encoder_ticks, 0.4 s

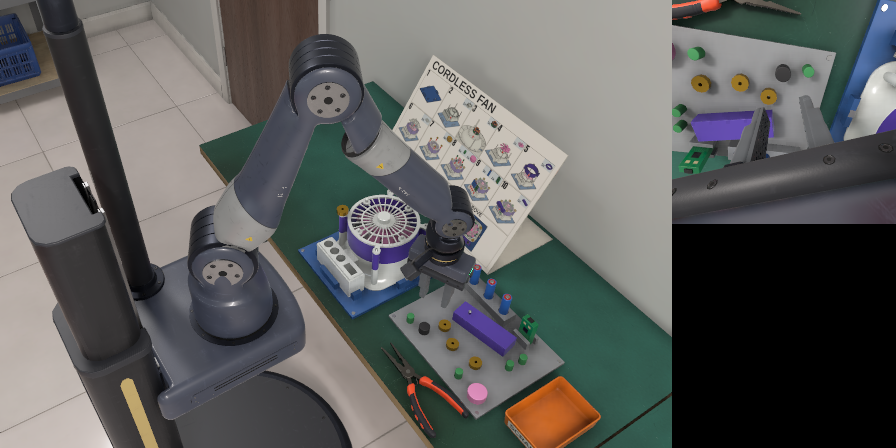R joints 29 33 105 1 43 -54, 392 -178 98, 0 1 -100, -42 91 1, 34. Torso joints 468. Base. Camera -215 -755 1128, 38 58 -72, 84 -55 1
2373,2422,3239,2057,2534,1432,34,468,0,0,2048

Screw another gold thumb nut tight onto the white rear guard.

2444,2510,3170,2053,2511,1090,34,468,0,0,2048
